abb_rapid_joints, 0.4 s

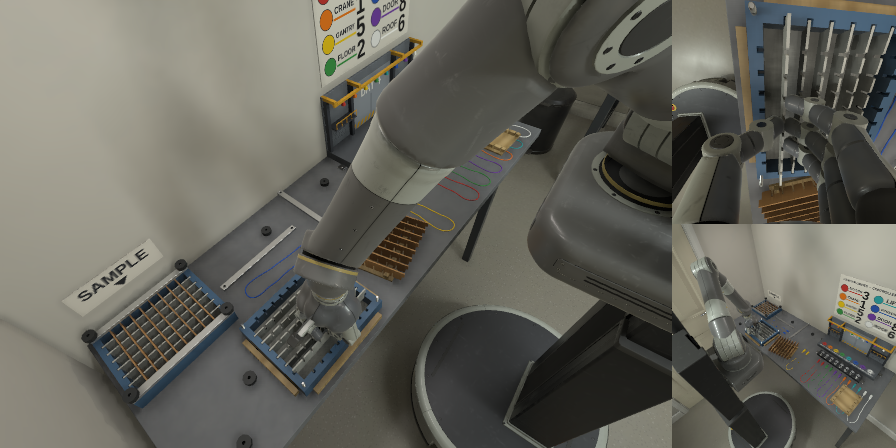R joints -67 51 -20 113 28 21 21, 402 359 862, 11 -2 -99, 99 -7 11, 0, tips 0 -12 175, 30 9 178, 0 9 178, -30 10 178. Torso joints 884. Base. Camera 165 565 1556, 43 -47 -77, -79 -61 -7
MoveAbsJ [-67.1,50.8,-20.3,113.0,28.0,20.7,21.3], vmax, fine, tool0;
g_MoveTo 0.0;
Set_thumb [0.0,-12.0,175.2];
Set_index [30.3,9.1,177.7];
Set_middle [0.0,9.1,177.9];
Set_ring [-30.3,9.6,177.5];
Set_torso [883.6];
Set_base [0.0,0.0,0.0];

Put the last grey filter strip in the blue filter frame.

MoveAbsJ [-66.2,52.1,-19.2,112.6,28.8,19.2,21.3], vmax, fine, tool0;
Set_thumb [0.0,1.1,169.2];
Set_index [30.3,2.9,175.4];
Set_middle [0.0,2.0,175.3];
Set_ring [-30.3,4.2,175.3];
